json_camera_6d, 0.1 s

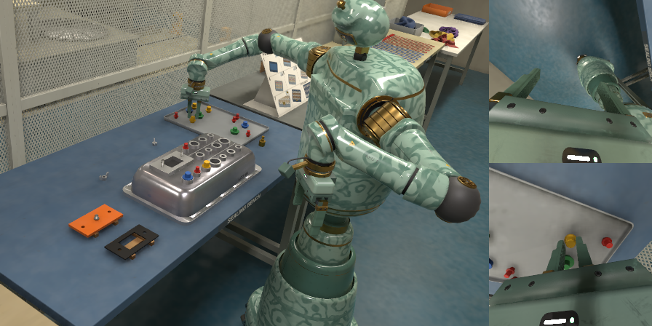R -208 -195 1951, -14 86 48, -99 -12 -8, 22. L 144 122 1130, -15 86 48, -22 -50 84, 110. Base. Camera 839, 15 -86 -48
{"right": {"position": [-0.208, -0.195, 1.951], "rotation": [0.013, 0.491, -0.871, -0.990, -0.118, -0.081], "gripper": 0.022}, "left": {"position": [0.144, 0.122, 1.130], "rotation": [-0.966, -0.018, -0.259, -0.216, -0.502, 0.837], "gripper": 0.110}, "base": [0.000, 0.000, 0.000]}

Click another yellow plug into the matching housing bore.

{"right": {"position": [-0.209, -0.189, 1.954], "rotation": [0.013, 0.490, -0.871, -0.989, -0.120, -0.082], "gripper": 0.022}, "left": {"position": [0.145, 0.122, 1.130], "rotation": [-0.966, -0.018, -0.260, -0.216, -0.502, 0.837], "gripper": 0.110}, "base": [0.000, 0.000, 0.000]}
